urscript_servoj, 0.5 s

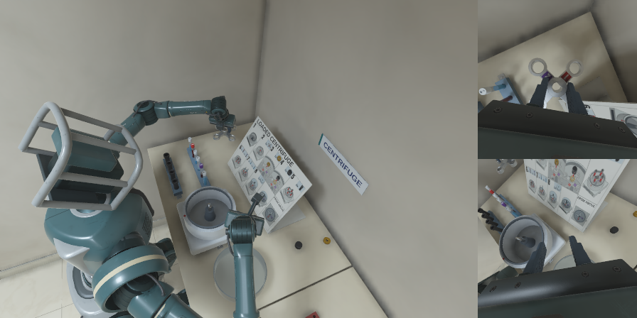R joints 59 63 -36 129 -93 79 17, 420 -175 246, 42 49 -76, 70 -71 -7, 46. L joints 89 38 -82 73 -115 91 74, 623 309 169, 29 26 -92, 67 -74 0, 35. Torso joints 351. Base. Camera 130 -538 1050, 38 55 -75, 84 -53 3
servoj([1.0251, 1.0931, -0.6293, 2.2599, -1.6163, 1.3745, 0.2923]) # right
rq_move(149) # right
servoj([1.5553, 0.6713, -1.4265, 1.2721, -2.0053, 1.5922, 1.3002]) # left
rq_move(174) # left
set_torso([0.351])
set_base([0.000, 0.000, 0.0000])

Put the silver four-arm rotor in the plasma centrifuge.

servoj([1.0228, 1.0943, -0.6296, 2.2606, -1.6176, 1.3725, 0.2916]) # right
servoj([1.5578, 0.7569, -1.4258, 1.4844, -1.9460, 1.5208, 1.0907]) # left
rq_move(255) # left
set_base([0.000, 0.000, -0.0001])
